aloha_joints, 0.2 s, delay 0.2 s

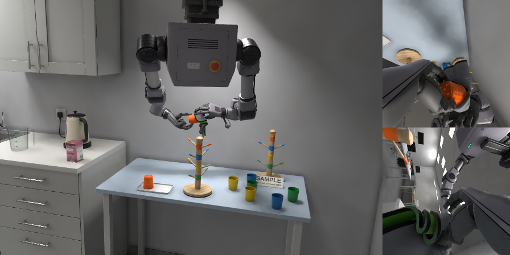R joints 24 9 69 105 -99 -135, 512 -74 1186, 37 88 -30, -66 48 58, 60, tips 14 8 124, 24 83 125, 5 83 125, -11 40 66, -27 38 59. L joints 43 -7 39 62 -99 88, 541 -30 1155, -20 -95 26, 23 21 95, 42, tips 15 -18 124, 23 -75 125, 5 -75 125, -12 -43 56, -28 -40 50. Torso joints 746. Base. Camera -1498 201 1568, 97 -11 -22, -11 -99 3
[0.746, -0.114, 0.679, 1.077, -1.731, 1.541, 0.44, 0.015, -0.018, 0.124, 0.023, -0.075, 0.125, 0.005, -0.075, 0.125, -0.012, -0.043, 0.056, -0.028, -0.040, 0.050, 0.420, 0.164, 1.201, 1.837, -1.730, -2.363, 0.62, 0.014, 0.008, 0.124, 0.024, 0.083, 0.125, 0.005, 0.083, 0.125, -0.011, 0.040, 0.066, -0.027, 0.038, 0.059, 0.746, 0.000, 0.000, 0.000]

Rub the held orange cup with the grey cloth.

[0.747, -0.114, 0.679, 1.078, -1.731, 1.541, 0.29, 0.016, -0.050, 0.116, 0.022, -0.059, 0.122, 0.005, -0.059, 0.120, -0.012, -0.043, 0.056, -0.027, -0.040, 0.051, 0.425, 0.124, 1.194, 1.798, -1.717, -2.368, 0.67, 0.015, 0.004, 0.123, 0.024, 0.082, 0.125, 0.005, 0.083, 0.125, -0.012, 0.041, 0.065, -0.027, 0.038, 0.059, 0.746, 0.000, 0.000, 0.000]
